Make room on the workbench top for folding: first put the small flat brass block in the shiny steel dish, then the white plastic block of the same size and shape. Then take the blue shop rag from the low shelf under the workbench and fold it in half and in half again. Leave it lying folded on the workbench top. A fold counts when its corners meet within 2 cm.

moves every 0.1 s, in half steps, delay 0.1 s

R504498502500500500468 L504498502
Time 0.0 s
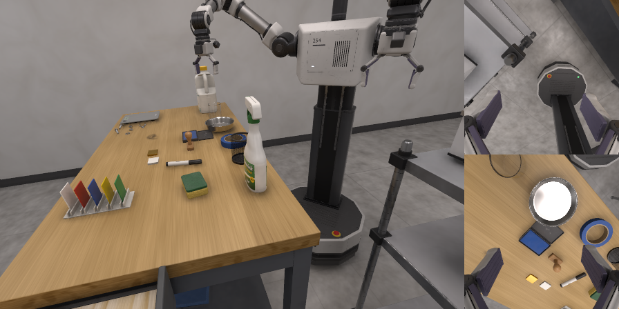C527 R469539537500600500583500445096e497457606 L602539412500600500417500555096e639441467

R492502490504488502500 L505498504
R476510471506468505500 L507498508
R461518456509452509500 L513500515
R455520449511444509500 L519502522
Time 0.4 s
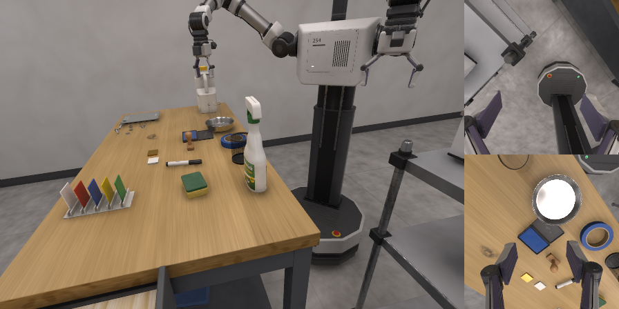C527 R464541533497600504592504460064e497453595 L603539413500600500417500555096e639440468

R452520447511442509500 L524500533
R452520447511440509500 L529498542
R451520449511440509500 L533498548
R451518449510442511500 L536498552
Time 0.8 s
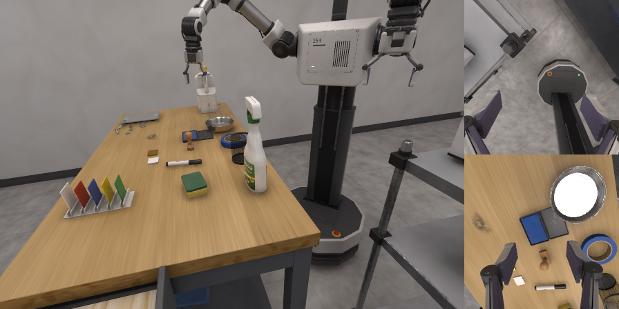C527 R455545524491599509599510494064e498452580 L607539419500600500417500555096e641437471

R452518447510442511500 L537498553
R452520447510442511500 L537498553
R453520445511440509500 L536498550
R450520446511440509500 L533498548
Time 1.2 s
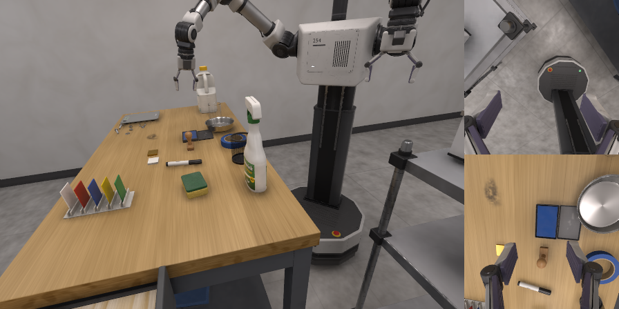C527 R444550512480597512591514538064e497456559 L614539430500600500417500555096e647431479

R450518446510440511500 L531500543
R450520446510442511500 L526500539
R451518444510440511500 L522498530
R451518444510442511500 L515498520
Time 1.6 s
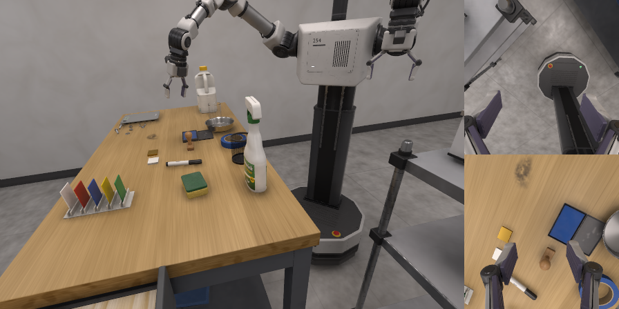C527 R435554503472595510572514568064e497461550 L618539437500600500417500555096e649429483

R452518447510442511500 L510500511
R450520446510442511500
R450520446512440512500
R450520446512440512500
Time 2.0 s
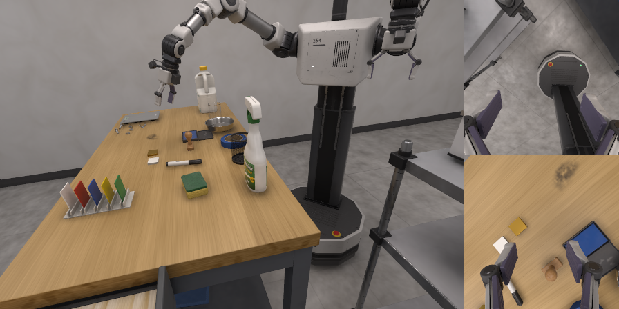C527 R424558491462592504535511593064e495473539 L620539439500600500417500555096e651428485

R452518447511440509500
R453518445511440509500
R452518447510442511500
R455518450508446510500
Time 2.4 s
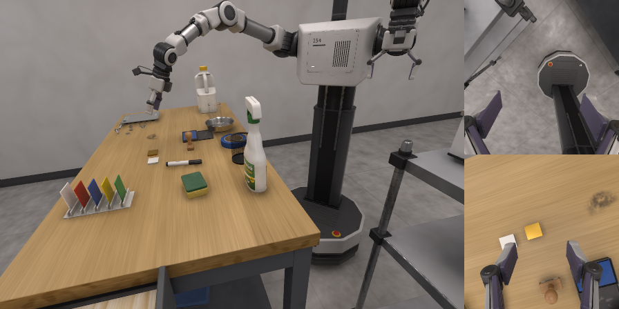C527 R414563480457590495497503600064e493486532 L620539439500600500417500555096e651428485

R467512463506460507500
R484504482502478505500
hold
hold
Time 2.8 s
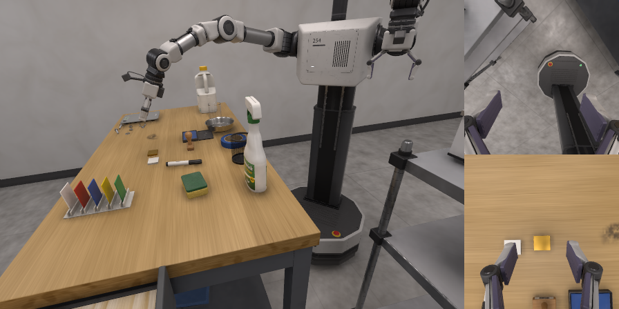C527 R409565475456589490478500598064e492494529 L620539439500600500417500555096e651428485

hold
hold
hold
R505496503 L504500500
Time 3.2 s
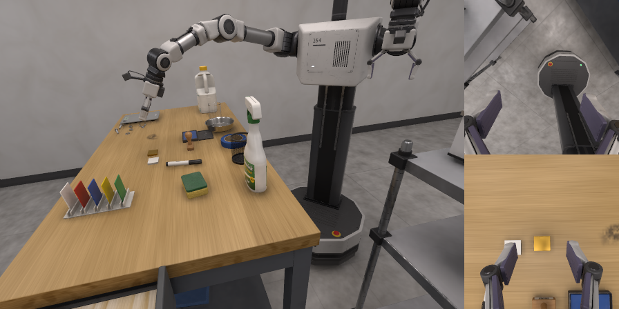C527 R409565475456589490478500598064e492494529 L620539439500600500417500555096e651428485

R506494505
L505498503
hold
hold
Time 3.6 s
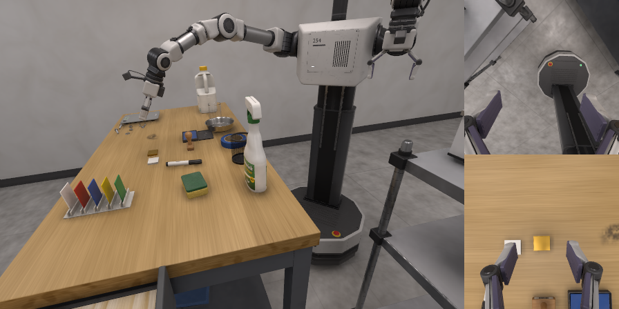C527 R409564476455589490478500598064e492493530 L620539439500600500417500555096e651428485

hold
R504500502
R504506502e501524494 L504508500e497512492
R505518503e501536494 L504522500e497526492
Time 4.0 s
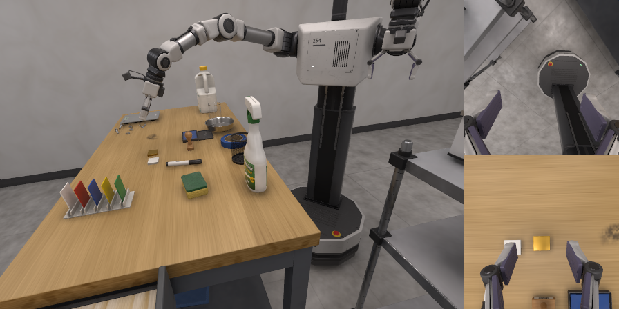C527 R409565476456589490478500598064e492493530 L620539439500600500417500555096e651428485

R505534503e501552494 L504538502e496542494
R505548503e501562494 L502550501e494550493
R504558502e499570493 L502558501e492556488
R504558502500500500500e499568493 L502558501e492554488
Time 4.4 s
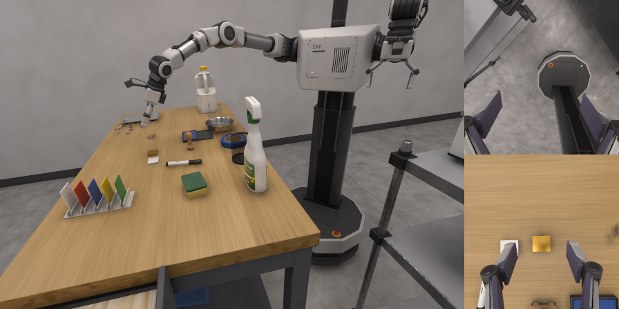C527 R409574476456589490478500598064e492502529 L620549439500600500417500555096e651437484

R504548502e501562494 L504550502e495550491
R505542503e500556496 L504544502e496548494
R505538503e500554496 L504542502e498548495
R505542503e500558496 L504546502e496550494
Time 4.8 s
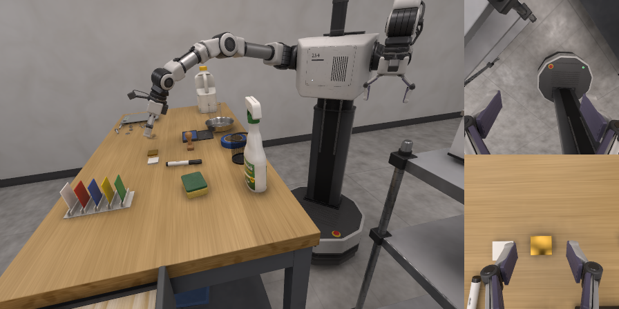C527 R409584476456589490478500598064e492512529 L620558439500600500417500555096e650446484

R504542502e500560496 L504546502e496550494
R504544502e500558496 L502546501e496550494
R504542502e500558496 L502544501e496550494
R505538503e502554496 L502540501e499548497
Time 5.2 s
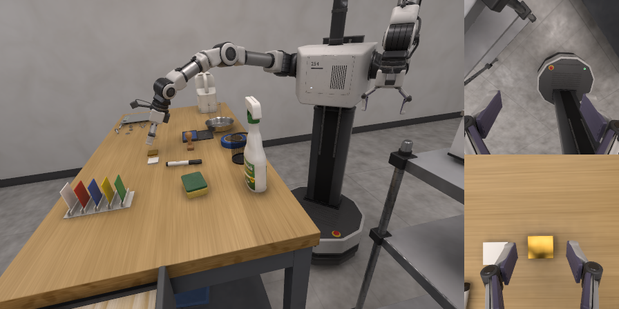C527 R409593475456589490478500598064e492521529 L620568439500600500417500555096e650456484

R505524503e502546496 L504528502e504540502
R504510502
hold
hold
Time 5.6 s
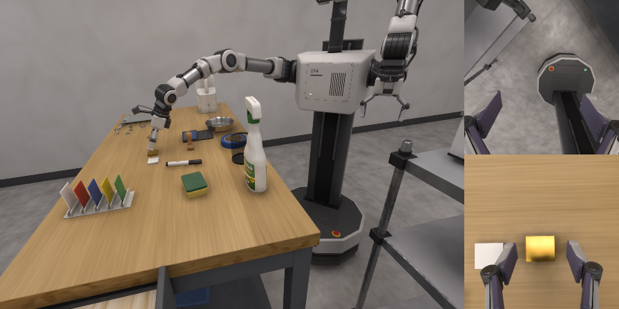C527 R409596475456589490478500598064e492525529 L620571439500600500417500555096e651460485

hold
hold
hold
R504500502
R502504501
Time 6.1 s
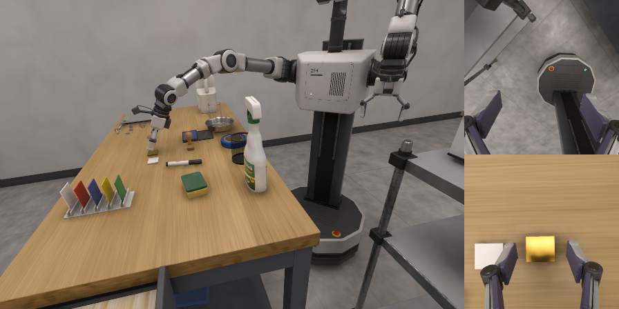C527 R409597475456589490478500598064e492526529 L620571439500600500417500555096e651460485

R500506500
R498508499
R496508498
R498510499
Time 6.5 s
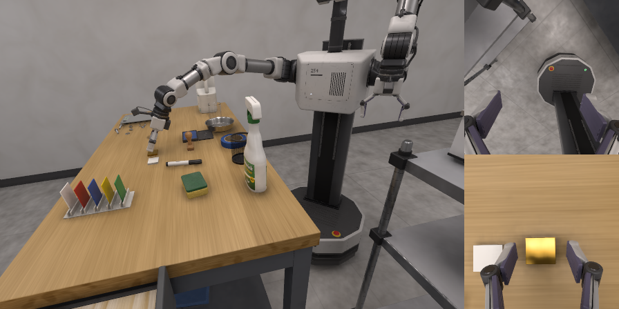C527 R408598475456589490478500598064e492529529 L620571439500600500417500555096e651460485

R498508499
R500510500
R502510501
R502510501
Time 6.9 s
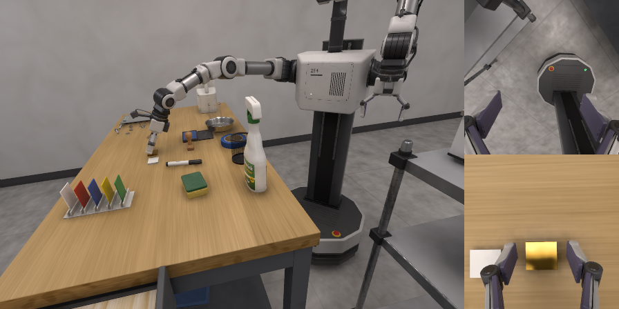C527 R407601474456589490478500598064e492533528 L620571439500600500417500555096e651460485

R504508502
R503510503502500501500
R505510503
R505510503
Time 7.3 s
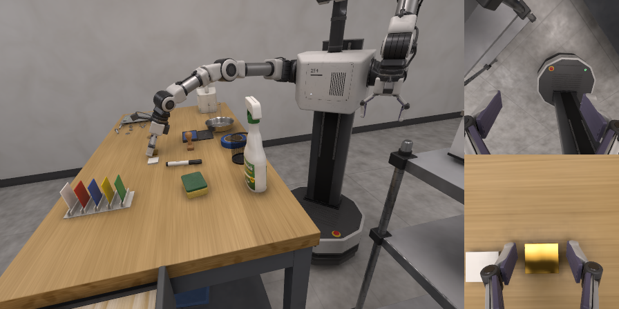C527 R407603474456589491478500598064e491535527 L620571439500600500417500555096e651460485

R505510503
R507498503
hold
hold
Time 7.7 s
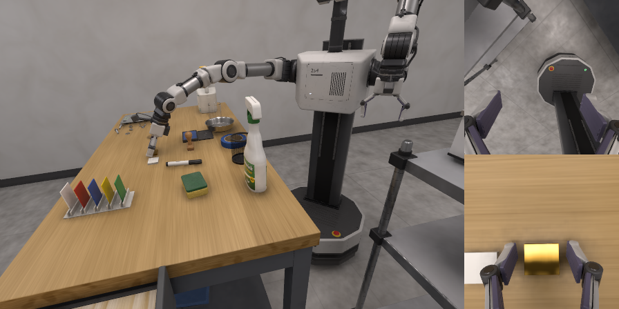C527 R407604474455589490478500598064e492535527 L620571439500600500417500555096e651460485

hold
hold
hold
R509496504
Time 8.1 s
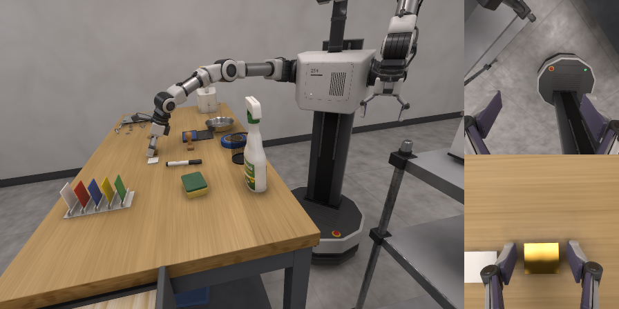C527 R407604474456589490478500598064e492535527 L620571439500600500417500555096e651460485

R509492504
hold
hold
hold
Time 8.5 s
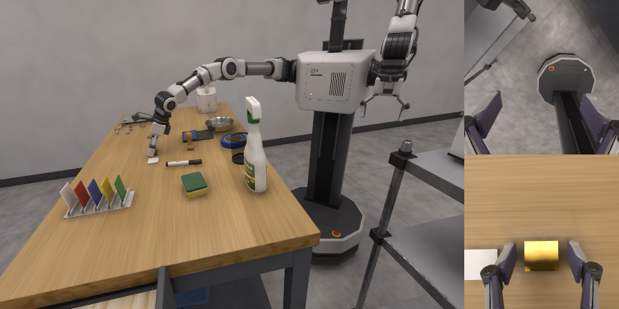C527 R408603475456589491478500598064e492533528 L620571439500600500417500555096e651460485

hold
hold
R505496503
R507496503
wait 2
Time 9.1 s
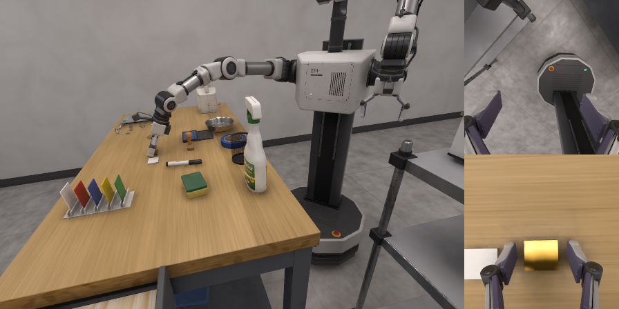C527 R408603475456589491478499598064e492532528 L620571439500600500417500555096e651460485

hold
R504496502498500499462
hold
hold
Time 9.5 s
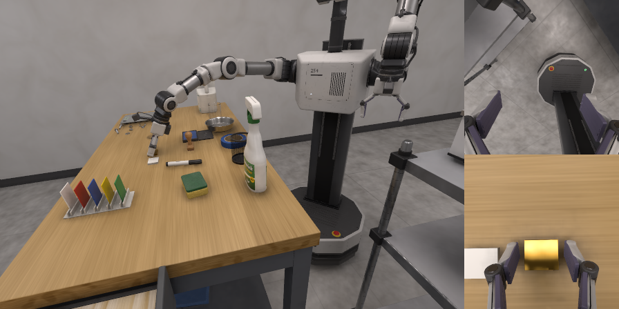C527 R408603475456589490478500598044e492532528 L620571439500600500417500555096e651460485

hold
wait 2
R505470504
R505438504
R507400503
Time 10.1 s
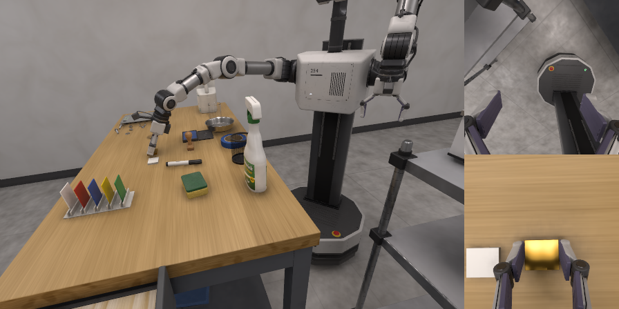C527 R408598475456589490478500598044e492529529 L620571439500600500417500555096e651460485

R514380509500502500500
R532376521500508500500
R553388542500516500500
R583422565500524500500
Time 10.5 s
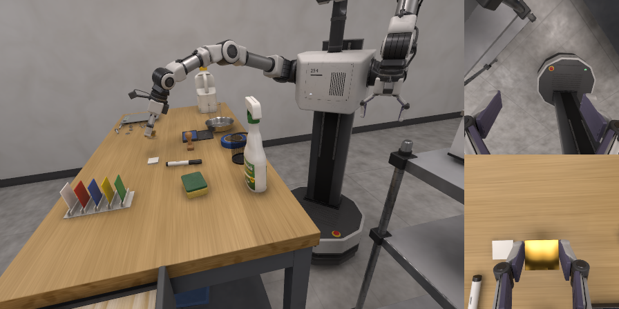C527 R413576478455589491483501598044e495510534 L620571439500600500417500555096e651460485

R601458582501530498500
R613486590503534499500
R612496591503534497500
R613500590502534496500
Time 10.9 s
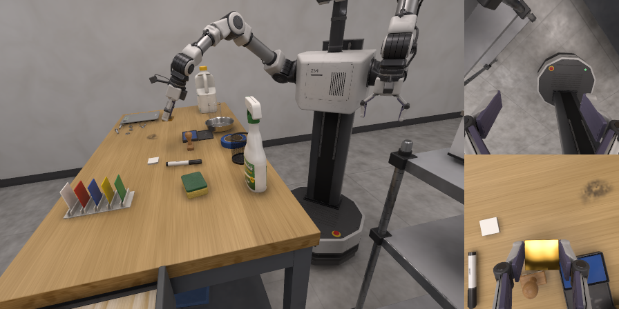C527 R433571494454589500503501600044e503487548 L620571439500600500417500555096e651460485

R612500591502536496500
R614500592501536498500
R614498592503536499500
R615498590503536499500
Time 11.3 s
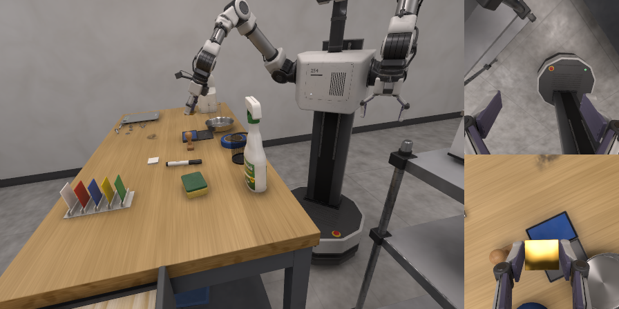C527 R454571511455589510526502597044e511476560 L620571439500600500417500555096e651460485

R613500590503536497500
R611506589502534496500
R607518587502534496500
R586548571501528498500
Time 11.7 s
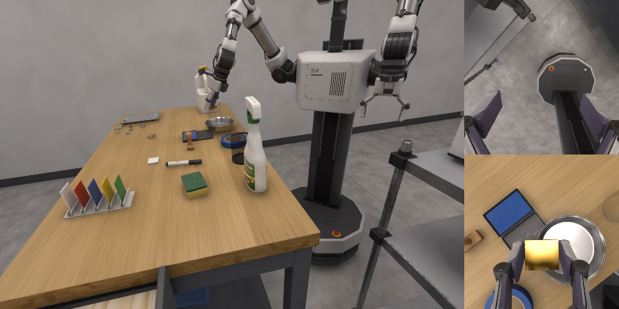C527 R473572525459589519544501590044e516470567 L620571439500600500417500555096e651460485

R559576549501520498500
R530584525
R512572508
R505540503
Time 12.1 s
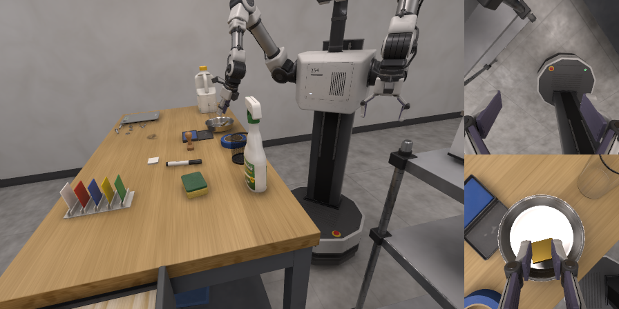C527 R483585533461589524554501584026e515471565 L620571439500600500417500555096e651461485

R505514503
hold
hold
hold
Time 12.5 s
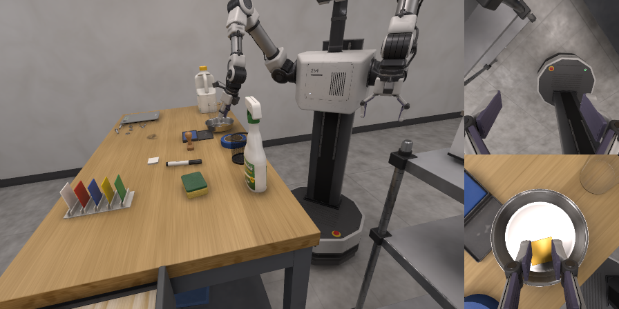C527 R483588533462589524554500584026e513473562 L620571439500600500417500555096e651460485

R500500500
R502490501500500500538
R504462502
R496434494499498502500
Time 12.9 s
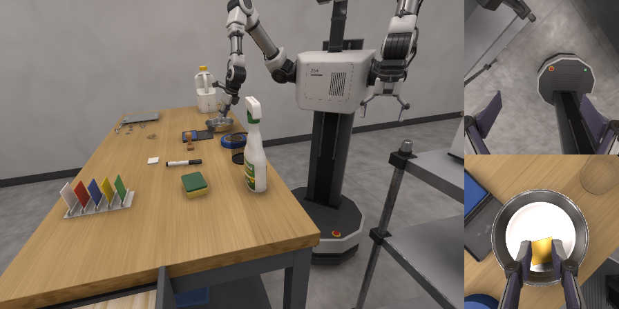C527 R483588533462589524554500584026e513473562 L620571439500600500417500555096e651460485

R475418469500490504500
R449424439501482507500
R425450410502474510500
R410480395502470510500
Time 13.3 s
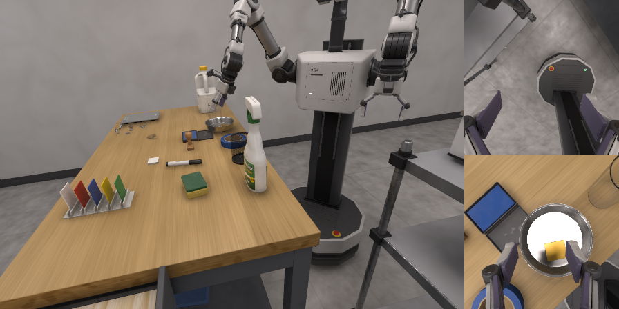C527 R476573526457588521547502588064e520468565 L620571439500600500417500555096e651460485

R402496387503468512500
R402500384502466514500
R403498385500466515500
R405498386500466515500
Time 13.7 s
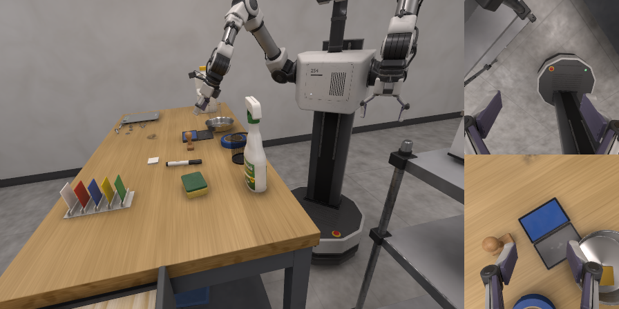C527 R455572501447584512525502597064e516477547 L620571439500600500417500555096e651460485

R404498388500466515500
R403500385500466513500
R402500384500466513500
R403502385500466515500
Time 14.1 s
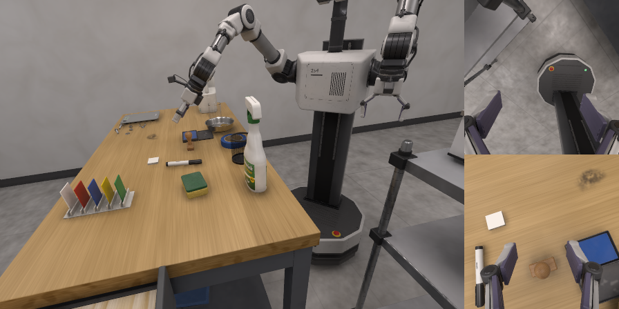C527 R436572479439580501503501600064e511490534 L620571439500600500417500555096e651460485

R403506385500464515500
R411522393500466515500
R428560414499474513500
R449598439498482510500
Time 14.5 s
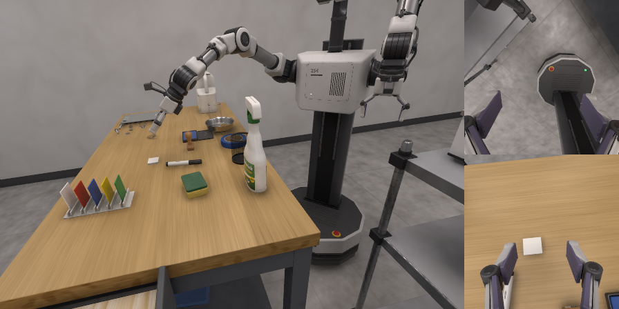C527 R420575460435575490484500599064e506506524 L620571439500600500417500555096e651460485

R474616470
R493606492498494504500
R502578501
R505550504
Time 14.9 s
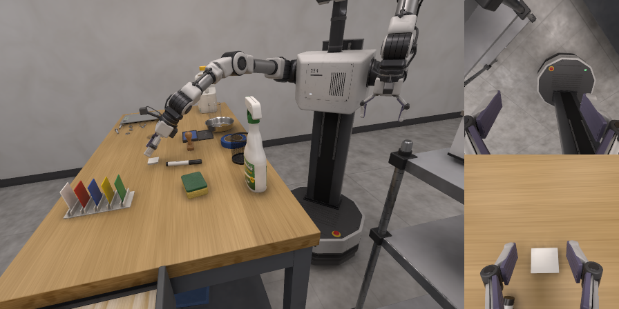C527 R414597454434574485478500598064e502529517 L620571439500600500417500555096e651460485

R505522504
hold
hold
R503498503
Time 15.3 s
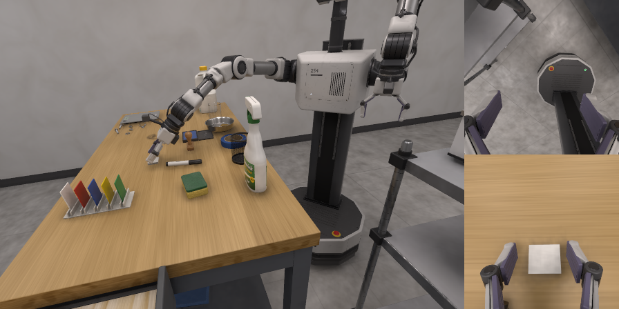C527 R415600455434573485478500598064e501531517 L620571439500600500417500555096e651460485

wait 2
R505506504
R506516507
R506518507
hold
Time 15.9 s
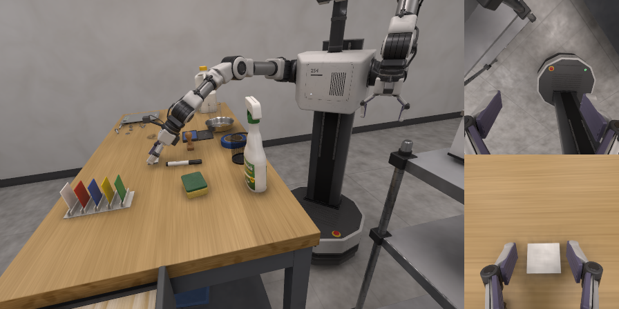C527 R415602455434573485478500598064e501532517 L620571439500600500417500555096e651460485

R505500503
hold
hold
R503498503500500500462
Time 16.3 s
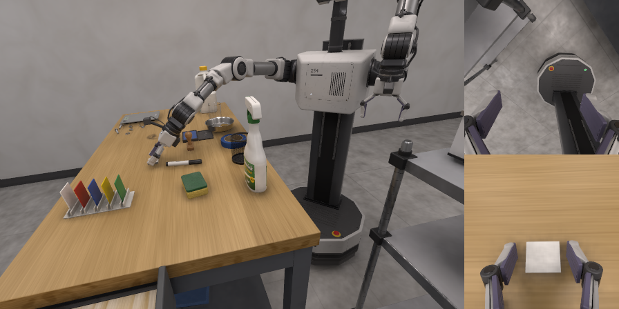C527 R415603455434573485478500598064e501532517 L620571439500600500417500555096e651460485

R503498503
hold
hold
hold
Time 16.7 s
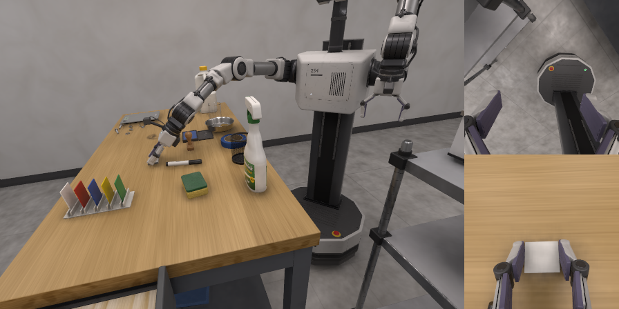C527 R415603455434573485478500598044e501532517 L620571439500600500417500555096e651460485

hold
R504468502
R504436502
R505394503
R508378510500502500500
R524374533500506500500
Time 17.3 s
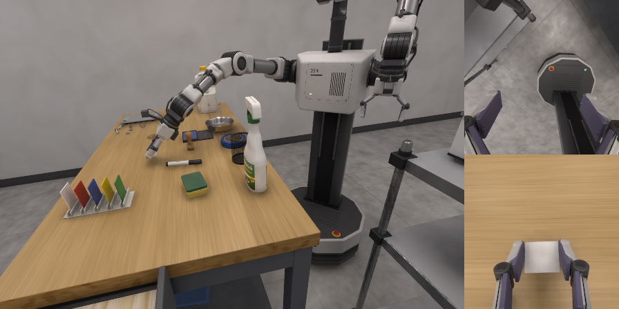C527 R415590455434573485478500597044e502521519 L620571439500600500417500555096e651460485

R544394562500512500500
R565430594500518500500
R576466612501522498500
R582490624503524499500
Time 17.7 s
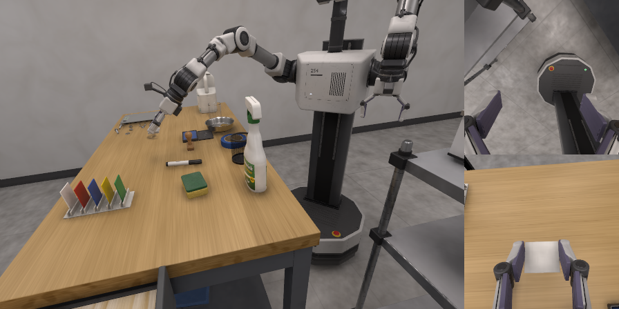C527 R424572467432573489486501599044e508496531 L620571439500600500417500555096e651460485

R584498624503526499500
R584502624503526499500
R584502624502526496500
R584502624502526496500
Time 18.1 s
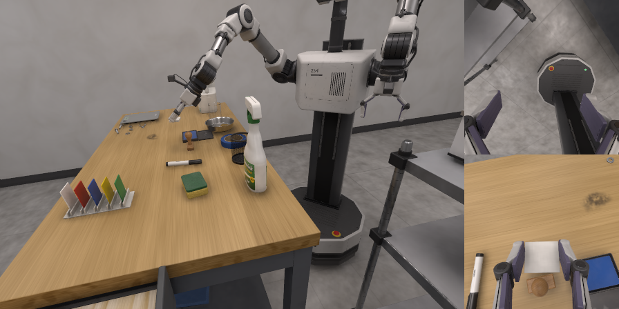C527 R440571491431573500501501600044e512481544 L620571439500600500417500555096e651460485

R585500625503526499500
R584500624503526499500
R584500624503526499500
R583506622501526498500
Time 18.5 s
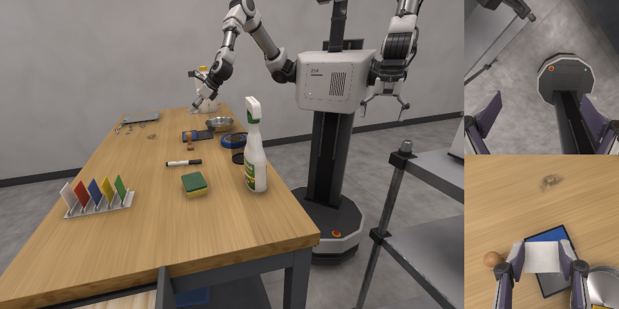C527 R456571514432573511517501599044e516472559 L620571439500600500417500555096e651460485

R582516619503524499500
R567546597503522499500
R547576570503516499500
R525586536
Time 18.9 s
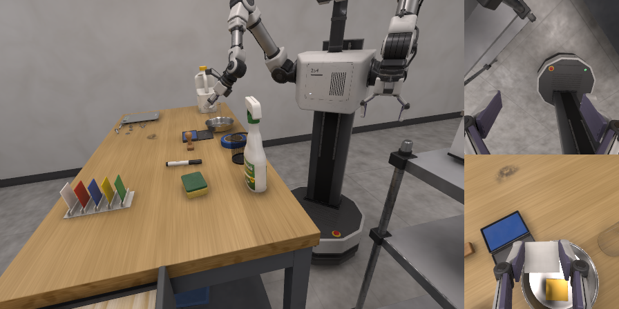C527 R469574533434573519529501596044e515471567 L620571439500600500417500555096e651460485

R511574514
R505542504
hold
hold
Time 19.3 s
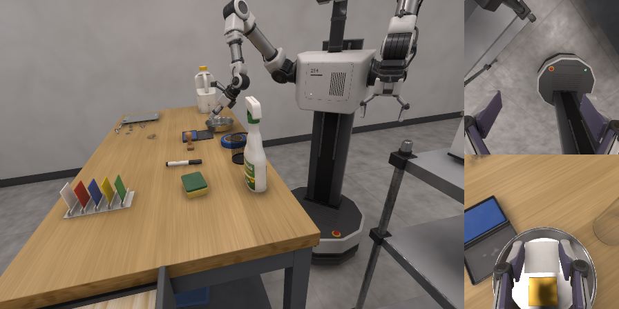C527 R472589537436573523533500594044e507478560 L620571438500600500417500555096e651460485

R504498502
hold
R501510498
R502528501
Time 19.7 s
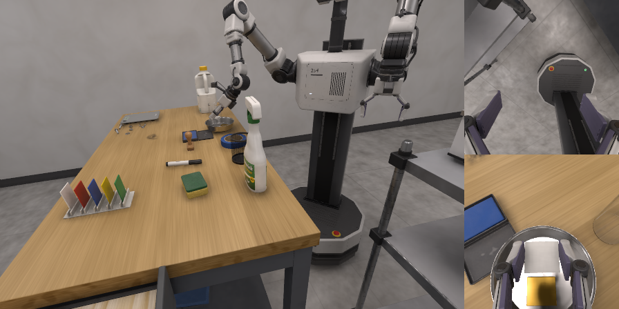C527 R472589537436573522533500595044e507479560 L620571439500600500417500555096e651460485

R502542501
R502542501
R502534501
R504522502
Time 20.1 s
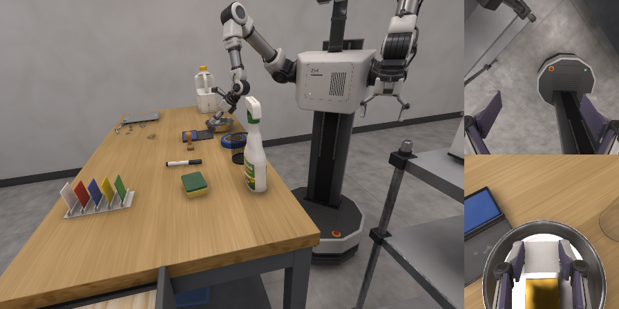C527 R472596537436573522533500594044e504483555 L620571439500600500417500555096e651460485

R504512502
R504504502
hold
hold
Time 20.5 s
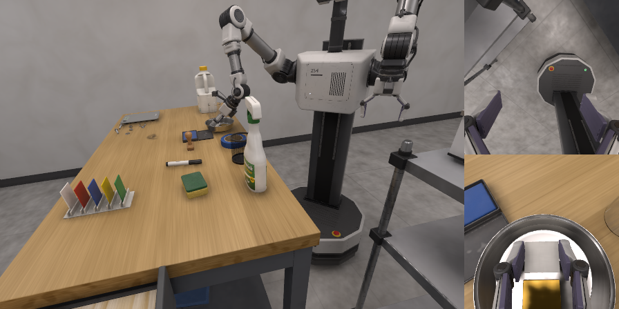C527 R472599537436573522533500595044e503485552 L620571439500600500417500555096e651460485

hold
R502498501500500500513
hold
hold
hold
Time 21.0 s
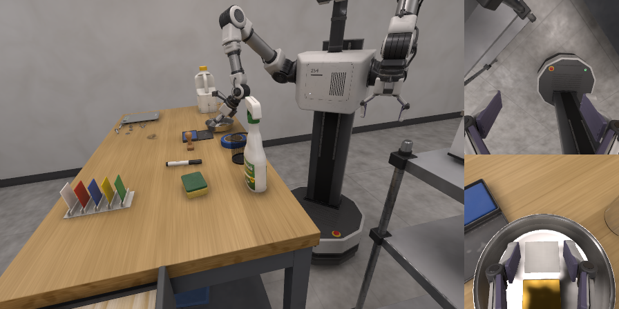C527 R472599537436573522533500595057e503485552 L620571439500600500417500555096e651460485

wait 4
R500500500
hold
hold
hold
R501470503
